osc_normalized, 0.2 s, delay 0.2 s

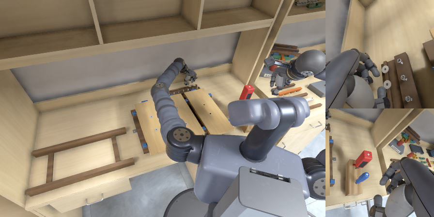R 360 -82 1135, 0 0 -100, 100 0 0, 10, tips 18 29 106, 18 65 108, 6 43 74, -10 40 66, -22 39 59. L 735 287 795, 0 0 -100, -78 63 0, 11, tips 18 -29 107, 18 -65 108, 6 -43 74, -10 -40 66, -21 -39 60. Base. Camera -314 183 1624, 66 19 -72, 28 -96 1

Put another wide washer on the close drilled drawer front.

[0.000, 0.000, 0.000, 0.000, 0.000, 0.000, 0.79, 0.000, 0.000, 0.000, 0.000, 0.000, 0.000, 0.000, 0.000, 0.000, 0.000, 0.000, 0.000, 0.000, 0.000, 0.000, -0.005, 0.001, -0.050, 0.000, 0.000, 0.000, 0.77, 0.000, 0.000, 0.000, 0.000, 0.000, 0.000, 0.000, 0.000, 0.000, 0.000, 0.000, 0.000, 0.000, 0.000, 0.000, 0.000, 0.000, 0.000]
